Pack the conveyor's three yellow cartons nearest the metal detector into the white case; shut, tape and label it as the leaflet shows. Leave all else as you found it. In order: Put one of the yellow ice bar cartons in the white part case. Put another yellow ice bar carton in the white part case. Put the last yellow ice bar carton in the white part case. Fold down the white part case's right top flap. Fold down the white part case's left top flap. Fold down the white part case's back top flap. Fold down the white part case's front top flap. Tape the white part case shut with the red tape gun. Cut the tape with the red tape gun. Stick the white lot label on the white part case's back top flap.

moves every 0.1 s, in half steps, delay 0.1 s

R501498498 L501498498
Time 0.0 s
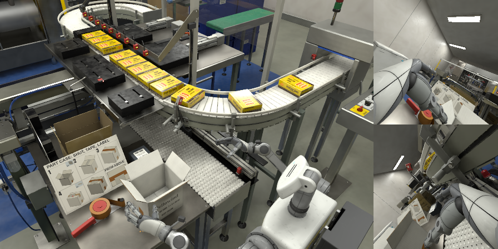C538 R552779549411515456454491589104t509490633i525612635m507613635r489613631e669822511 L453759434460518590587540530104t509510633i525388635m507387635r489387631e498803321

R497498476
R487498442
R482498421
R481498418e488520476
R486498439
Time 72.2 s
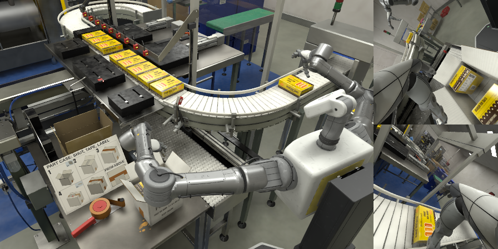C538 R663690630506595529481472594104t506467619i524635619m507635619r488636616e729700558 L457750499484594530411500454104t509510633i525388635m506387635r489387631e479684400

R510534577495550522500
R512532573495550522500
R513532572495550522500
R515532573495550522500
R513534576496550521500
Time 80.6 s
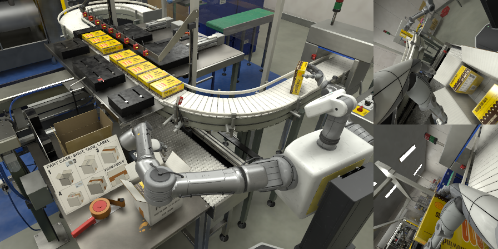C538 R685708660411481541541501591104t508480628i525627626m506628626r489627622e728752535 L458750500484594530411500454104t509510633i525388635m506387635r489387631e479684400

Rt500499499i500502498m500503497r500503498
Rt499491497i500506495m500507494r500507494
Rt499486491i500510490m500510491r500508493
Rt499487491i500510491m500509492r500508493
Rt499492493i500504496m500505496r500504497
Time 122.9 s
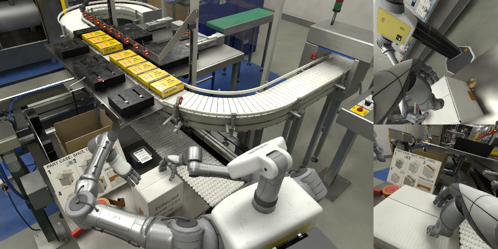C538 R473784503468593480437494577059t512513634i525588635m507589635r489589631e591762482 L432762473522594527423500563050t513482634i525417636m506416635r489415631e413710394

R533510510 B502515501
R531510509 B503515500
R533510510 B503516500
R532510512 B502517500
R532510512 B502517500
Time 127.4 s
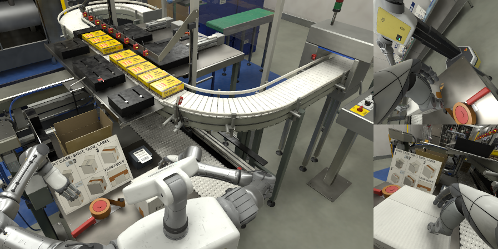C538 R472784503468593481437494577052t513519634i525587635m507588635r489588631e587749459 L367762451522594527423500563050t513482634i525417636m506416635r489415631e349710372

R504508497i500501500 B500502500
hold
hold
hold
Rt499497500
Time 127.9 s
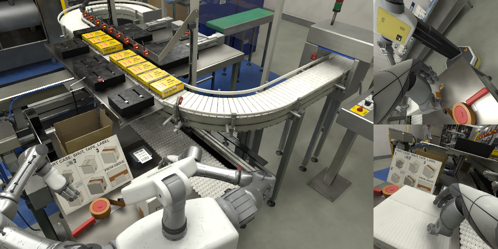C538 R472784502468593481437494577054t513517634i525588635m507588635r489589631e586749459 L367762451522594527423500563050t513482634i525417636m506416635r489415631e349710371

hold
R501508498
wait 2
R501498498500500500500 L503540499
L504582502
L502598501
L502596501
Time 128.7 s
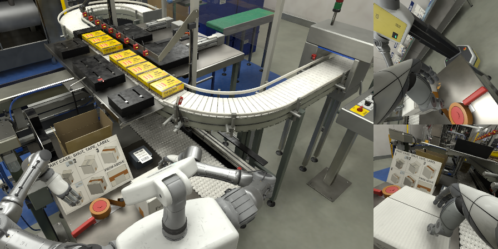C538 R472783502468593481437494577055t513516633i525588635m507588635r489589631e586749459 L367774451522594526423500563050t513482634i525417636m506416635r489415631e350715372

L503594499e520542519
L504594500e522542522
L504590500501502503500e526542524
L504582500
L503552499
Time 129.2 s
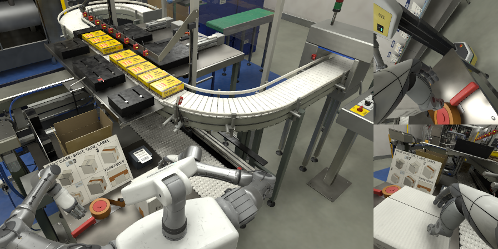C538 R472783502468593481437494577055t513516633i525588635m507588635r489589631e586749459 L368799452522594526423500564050t513482634i525417636m506416635r489415631e355727376

L501522498
L500504500
hold
hold
hold
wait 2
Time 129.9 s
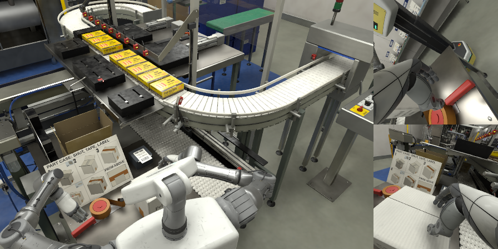C538 R472783502468593481437494577055t513516633i525588635m507588635r489589631e586749459 L368805452522594526423500564050t513482634i525417636m506416635r489415631e358730378

hold
L499498497
hold
L501498498
hold
L503504499t500498500i500502500m500502500r500502500
L505536503t500496500i500503500m500501500
L509568509t501490499i500506499m500503500r500502500
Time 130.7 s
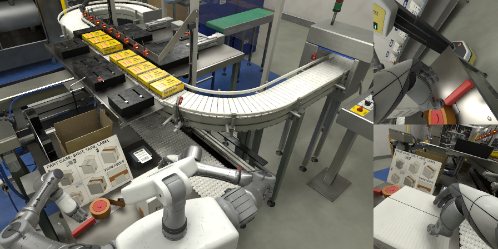C538 R472783502468593481437494577055t513516633i525588635m507588635r489589631e586749459 L368805452522594526423500564049t513482634i525417636m506416635r489416631e358731378

L511580510t500498500i500501500m500501500
L510576507500500500500t500502500i500498500
L508562502
L503548499
L501542498
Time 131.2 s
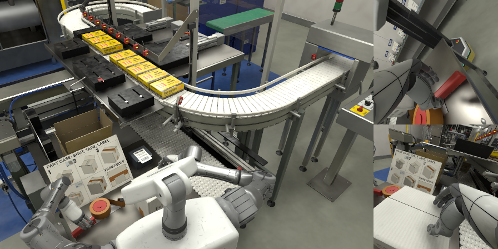C538 R472783502468593481437494577056t513516633i525588635m507588635r489589631e586749459 L370825454523594526423501564045t514479634i525418636m506418635r489417631e369740387

L501538498
L501522498
hold
L502498496
Lt500498500i500502500m500502500r500502500
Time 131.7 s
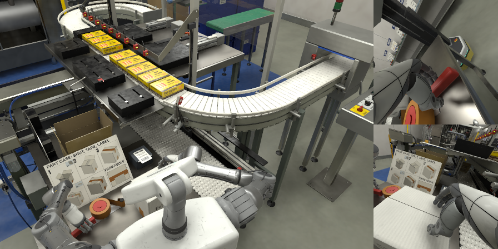C538 R472783502468593481437494577056t513516633i525588635m507588635r489589631e586749459 L369832455522594526423500564045t514480634i525418636m506418635r489417631e375743393

Lt501495500i500505500m500505500r500505500
Li500505500r500505500
Lt501496500i500505500m500505500r500505500
Lt501496500i500505500m500505500r500505500
Li500505500m500505500r500505500
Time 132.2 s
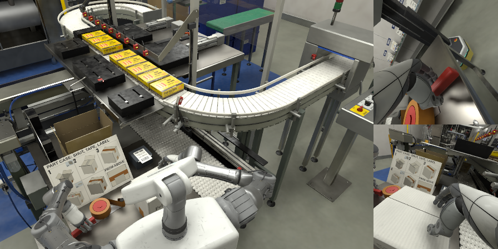C538 R472783502468593481437494577056t513516633i525588635m507588635r489589631e586749459 L369832454522594526423500564034t514475634i525424636m506424635r489424631e375743393

Lt501496500i500506500m500505500r500505500
Lt501496500i500506500m500505500r500505500
Lt501496500i500506500m500505500r500505500
Lt501496500i500506500m500505500r500505500
Lt501496500i500500499m500505500r500505500
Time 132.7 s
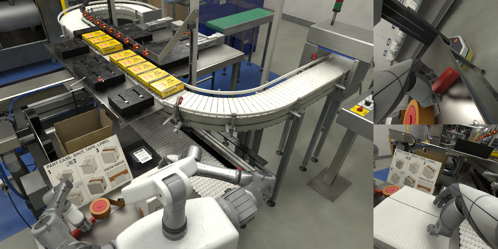C538 R472783502468593481437494577056t513516633i525588635m507588635r489589631e586749459 L370832454522594526423500564020t515469634i525433636m506432635r489432631e375743393

Lt500494498i499504498m500501499r500506500
Lt502480494i498511496m500504498r500503499
Lt503468487i498519494m500508496r500506498
Lt504465485i498520493m500510496r500507497
Lt504465485m499510496r500506498
Lt504465485i496520492m499510496
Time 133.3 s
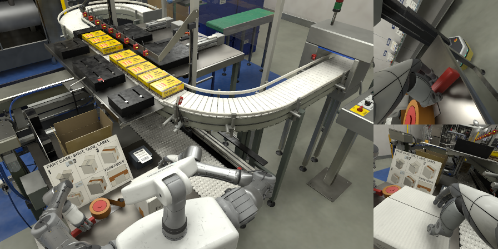C538 R472783502468593481437494577056t513516633i525588635m507588635r489589631e586749459 L370832455522594526423500564016t516467634i526435635m507434635r489434632e375743393

Lt504465485i496520492
Lt504465485
Lt504465485r500506498
Lt504465485
Lt504465485
Lt504465485
Lt504465485
Lt503465485
Lt503465485
Lt503465485
L504484497t503465485
L504460500t503465485e470484480
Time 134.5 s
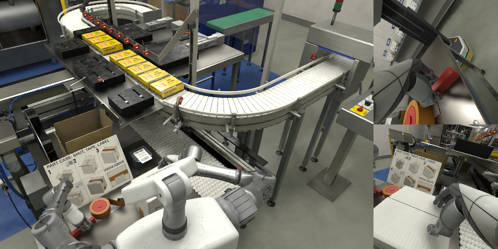C538 R472783502468593481437494577056t513516633i525588635m507588635r489589631e586749459 L370832454522594526423500564016t516467634i524435635m506434635r489434632e375743393

L505444503501500498500t503465485r500506498e465476476
L507438504502500496500t503465485i498520492e471474478
L507434504504500497500t503464484e471476481
L506432505504500497500t503464484m500509496e476474486
L510434507t503464484r500506498e480476490
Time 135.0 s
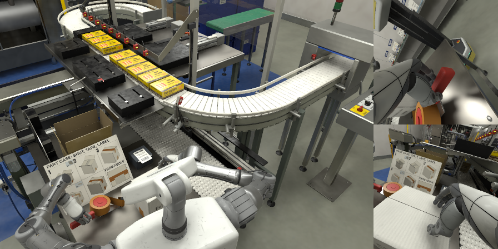C538 R472783502468593481437494577056t513516633i525588635m507588635r489589631e587749459 L371818456522594527423500564016t516467634i525435635m506435635r489435632e366737385

L511434510504500496500t503464484e483476494
L511434510504500496500t503464484e486478497
L512432511504500496500t503464484e487474498
L513434513507500495500t503464484e487474498
L513436513507500495500t503464484m499510495
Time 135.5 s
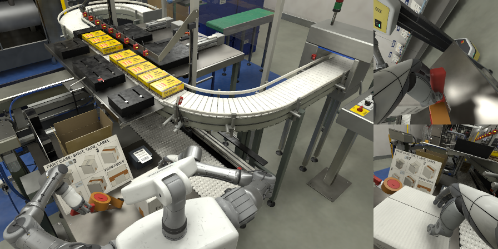C538 R472783502468593481437494577056t513516633i525588635m507588635r489589631e587749459 L374800459525592529423500564016t516467634i525435635m507435635r488438631e360730382

L513438513508500493500t503464484
L513438513509500491500t502465484i497519492r500503499
L511440510511500492500t502465485
L508442506511500492500t502466485
L505442503511500492500t502466485i498520492
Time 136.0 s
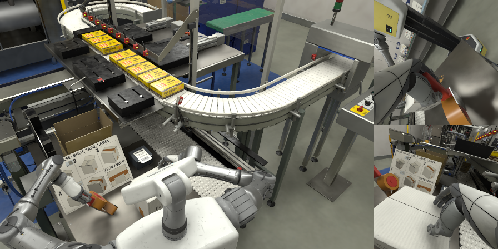C538 R472783502468593481437494577056t513516633i525588635m507588635r489589631e587749459 L377784463530589536423500564016t516466634i524435635m506434635r489442629e357725380

L503440499511500492500t502466485r500501500
L508432497508500493500t502466485e487474491
L517420497505500494500t502466485e487466491
L526416497504498497500t502466485e488466494
L533422497501494498500t502466485r500501500
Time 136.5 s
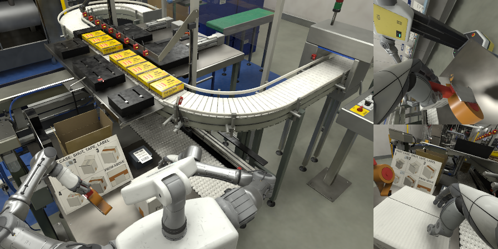C538 R472783503468593481437494577056t513516633i525588635m507588635r489589631e587749459 L380766464534584541423500563016t516466634i524435635m506434635r489443630e353719376

L538434497498486499500t501466485
L539452498496478498500t501466485
L539466498496474498500t501466485r500501500
L538474499496470498500t501466485
L541480498496468500500t501466485
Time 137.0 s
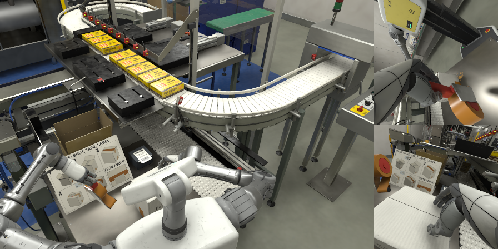C538 R472783502468593481437494577056t513516633i525588635m507588635r489589631e587749459 L390753464526586544413502549016t516466634i524435635m506434635r488444630e349713372

L541484498496466500500t501466485r501500500e490488479
L543486499495464497500t501466485r500499500
L541488498495464497500t501466485
L541490498496464500500t501466485r500501500
L541490498496462500500t501466485r500502499
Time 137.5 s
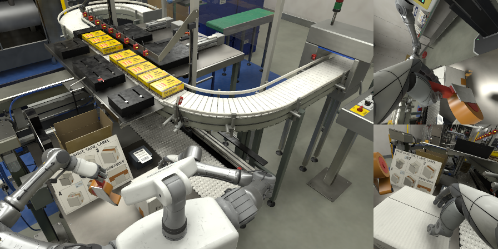C538 R472783502468593481437494577056t513516633i525588635m507588635r489589631e586749459 L400750464512589545402504518016t516466634i524435635m506434635r489443630e347710366

L542488501496462500500t501466485
L542490501496464500500t501466485r500501500
L542490501496464500500t500466485
L542488501496464500500t500466485
L542488501496462500500t500466485r500498500
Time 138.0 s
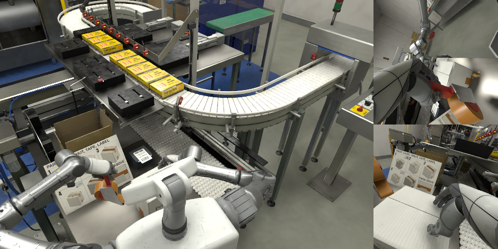C538 R472783502468593481437494577056t513516633i525588635m507588635r489589631e586749459 L411748465497592540402504483016t516466634i524435635m506434635r489444630e346707365

L542488501496462500500t500466485
L542488501496464500500t500466485r500499500
L542488501496464500500t500466485r500502499
L539490502496466500500t500466485
L535490502496470500500t500466485i498519492r500501500
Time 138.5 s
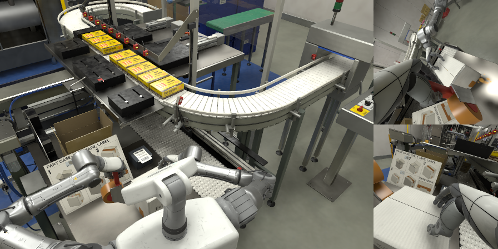C538 R472783502468593481437494577056t513516633i525588635m507588635r489589631e586749459 L421745465484594531414502450016t516466634i524435635m506434635r489444629e349709372

L527492500497476501500t500466485
L519494498497486501500t500466485
L510496498499492502500t500466485i498519493
Lt499466486r500499500
L502496496t499466486
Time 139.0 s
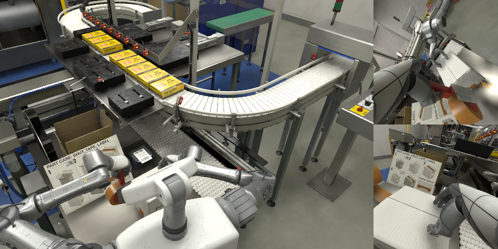C538 R472783502468593481437494577056t513516633i525588635m507588635r489589631e586749459 L426745465480594526423501436016t516466634i524435636m506434635r489444630e352712379

Lt499467486
Lt499467485r500501500
L501496498t499467486
Lt499467486
Lt499467486r500499500
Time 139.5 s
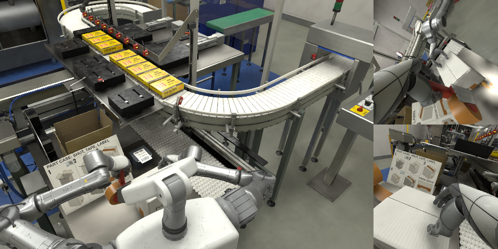C538 R472783502468593481437494577056t513516633i525588635m507588635r489589631e586749459 L426745465480594526423501436016t516466634i525434636m506434635r489444630e353712379

Lt499467486
L499496497t499467486
R499506497 Lt499467486r500501500 B500499500
R497506496 L497496496t499467486 B500498500
R496506496 L496496494t498467486 B500498500
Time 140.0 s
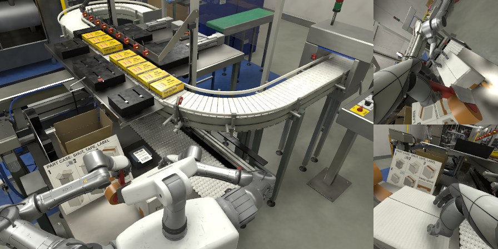C538 R472783502468593481437494577056t513516633i525588635m507588635r489589631e586749459 L426745465480594526423501437016t516466634i525434636m506434635r489443630e353712379

R496506496 L496496494t498467486r500499500 B500497500
R494506495 L494496495t498467486 B500496500
R492506494 L494496495t498467486 B500495500
R491506491 L493496492t498467486r500501500 B501495500
R491506491 L491498491t498467486 B501495500
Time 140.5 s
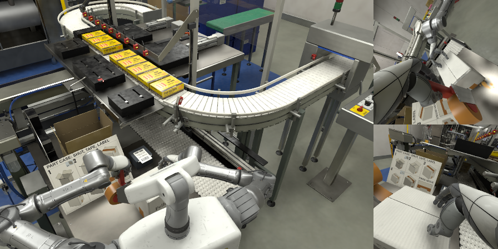C538 R472783502468593481437494577056t513516633i525588635m507588635r489589631e587750460 L426744465480594526423501437016t516466634i525434636m506434635r489443630e353711378

R488506492 L488498492t498467486 B500494500
R487504491 L487496491t498467486r500499500 B500493500
R488504489 L489494490499500502500t498467486 B500492500
R486506488 L489496490t498467486 B500492500
R484506487 L486496488t498467486r500502500 B501491500
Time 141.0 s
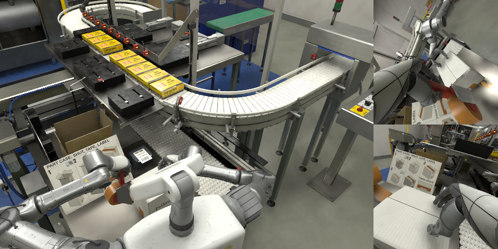C538 R472783502468593481437494577056t513516633i525588635m507588635r489589631e587751462 L426745465479594526423500437016t516466634i525434636m506434635r488443630e355711377

R482506486 L484496487t498467486r500502500 B501490500
R481506488 L483496489t498467486r500501500 B500490500
R482506486 L482496486t497467486r500497501 B500490500
R480504486 L480496486t497467486 B501489500
R479504485 L480498486t497467486 B501488500
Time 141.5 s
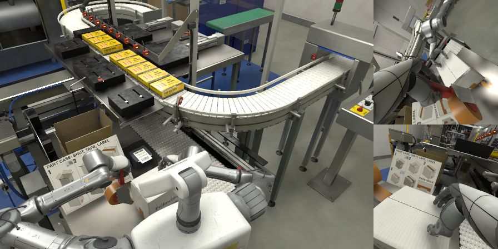C538 R472783502468593481437494577056t513516633i525588635m507588635r489589631e588754465 L426744465479594526423500437016t516466634i525434636m506434635r488443630e357709374

R477506484 L480498487t497467486r500501499 B501488500
R477506484 L480496486t497467486 B500487500
R475506483 L479494485t497467486r500502499 B500487500
R475506483 L478496482t497467486 B501487500
R475506483 L475496483t497467486r500501500 B501486500
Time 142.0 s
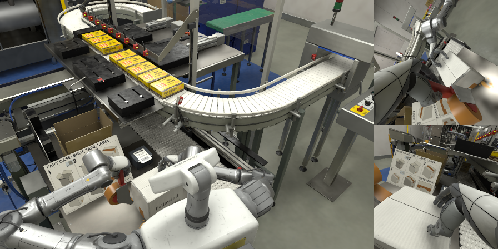C538 R472783502468593481437494577056t513515633i525588635m507588635r489589631e588756469 L426744465479594526423500437016t516466634i525434636m506434635r488443630e360707371

R473506482 L474498485t497467486r500501500 B501485500
R473506482 L477496484t497467486m500512495 B501485500
R473506482 L477496484t497467486r500499500 B501485500
R471506481 L473496482t497467486 B500485500
R471504481 L473496482t497467486 B500484500
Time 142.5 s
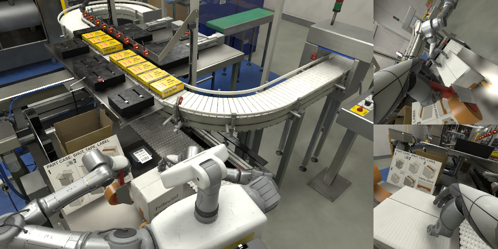C538 R472783502468593481437494577057t513515633i525588635m507588635r489589631e588759473 L426745465479594526423500437016t516466634i525435636m507434635r488444630e365705367

R470504480 L474496480t497467486r500501500 B501484499
R471506481 L474496480t496467486 B501484499
R471506481 L473496482t496467486 B501483500
R470506480 L473496482t496467486r500499500 B501483500
R470506480 L473496482t496467486 B501483500
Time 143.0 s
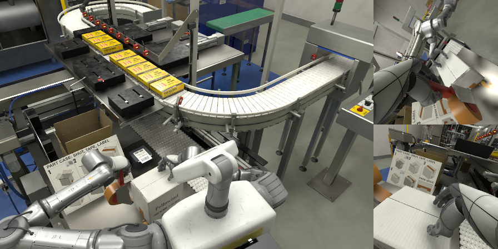C538 R472783502468593481437494577057t513515633i525588635m507588635r489589631e589762477 L425745465479594526423500437016t516466634i525435636m507434635r488444630e371701362

R470506480 L473496482t496467486 B501483500
R470506480 L471496481t496467486r500501500 B501483500
R470506480e469504500 L471496481t496467486e498478472 B500483500
R470506480 L471496481t496467486e500478473 B500482500
R469506477 L471496481t496467486r500499500e500480473 B501482500
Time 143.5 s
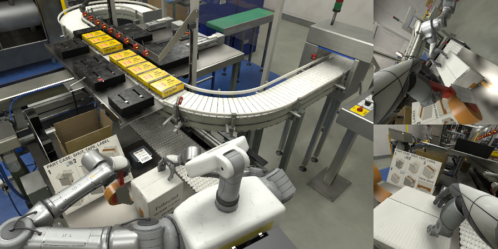C538 R471783502468593481437494577057t513514633i525588635m507588635r489589631e589764481 L425745465479594526423500437016t516466634i525435636m507434635r488444630e379696358

R468506479 L471496481t496467486 B501482500
R470506480 L471496481t496467486 B501483500
R470506480 L471496481t496467486r500501500 B501483500
R470506480 L471496481t496467486 B501482500
R470504480 L473496482t496467486m499512494 B501482500
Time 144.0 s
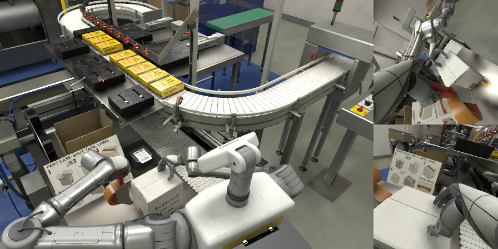C538 R471783502468593481437494577058t513514633i525588635m507588635r489589631e588765485 L425745465479594526423500437016t516466634i525435636m507434635r488444630e388691355

R470504480 L473494482t496467486r500499500 B501483500
R470506480 L473496482t496467486 B501483500
R470506480 L471496481t496467486 B501483500
R471506481 L474496480t496467486r500501500 B500483500
R471506481 L473496482t496467486 B500483500
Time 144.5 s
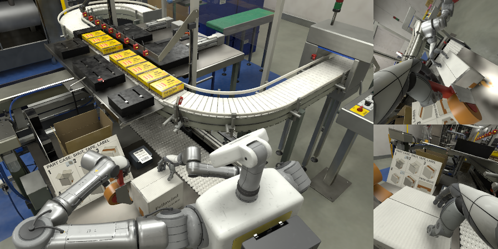C538 R471783502468593481437494577058t513514633i525588635m507588635r489589631e588767488 L425745465479594526423500437016t516466634i525435636m506434635r488443630e397687353

R472506479 L475496483t495467486 B501484500
R471506481 L475496483t495467486r500499500 B501484499
R471506483e472496497 L475496483t495467486 B501484499
R473504482 L475494483t495467486 B501484500
R475504483 L477494484t495467486r500501500 B501485500
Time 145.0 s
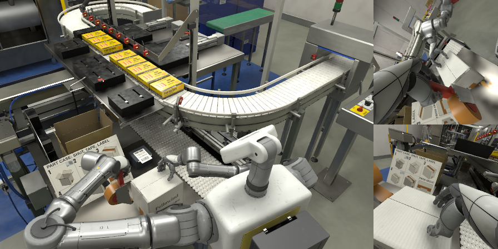C538 R471783502468593481437494577058t513514633i525588635m507588635r489589631e588767491 L425745465479594526422500437016t516466634i525435636m506434635r488443630e406683352

R475504483 L477496484t495467486 B501485500
R477506484 L477496484t495467486 B500486500
R477506484 L479496485t495467486r500499500 B500486500
R477504484 L481494484t495467486 B501486500
R479504485 L480494486t495467486 B501487500
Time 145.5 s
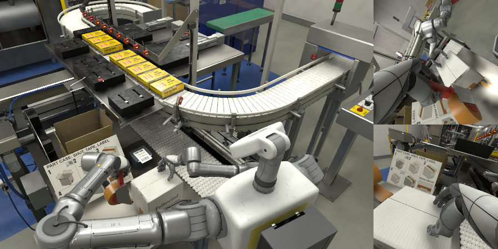C538 R471783502468593481437494577057t513514633i525588635m507588635r489589631e588766493 L425745465479594526422500437016t516466634i525435636m506434635r488444630e415680352

R478506486 L480496487t495467486r500501500 B501488500
R478506486 L480498486t495467486 B501488500
R480506486 L482496486t495467486 B500488500
R482504486 L484494487t494467486r500499500 B500489500
R484504487 L486494488t494467486 B501489500
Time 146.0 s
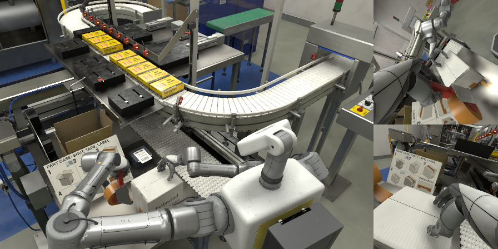C538 R471783502468593481437494577058t513514633i525588635m507588635r489589631e588766494 L425745465480594526422500437016t516466634i525435636m506434635r488444630e422678353

R483506489 L486496488t494467486 B501490500
R483506489 L487496491t494467486r500501500 B500490500
R485504490 L487496491t494467486 B500491500
R488504489 L489496490t494467486 B500492500
R488506489 L489494490t494467486r500499500 B500492500
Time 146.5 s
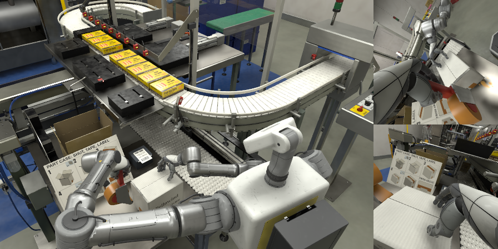C538 R471783502468593481437494577058t513514634i525588635m507588635r489589631e588766495 L425745465479594526422500437016t516466634i525435636m506434635r488444630e427677354

R489506490 L489494490t494467486 B501493500
R491506491 L493496492t494467486 B501494500
R490506493e488494501 L492498494t494467486r500501500 B500494500
R492506494 L494496495t494467486 B500495500
R494504495 L496494494t494467486 B500496500
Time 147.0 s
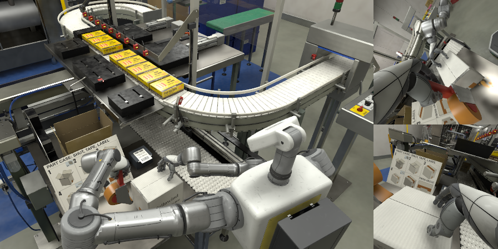C538 R471783502468593481437494577058t513514633i525588635m507588635r489589631e589765496 L425745465479594526422500437016t516466634i525435636m506434635r488444630e431676355

R494504495 L496496494t494467486r500499500 B500496500
R496504496 L497496496t493467486 B500496500
R497504496 L499494497t493467486
R499504497 Lt493467486r500501500 B500499500
R499504497 L500496496t493467486
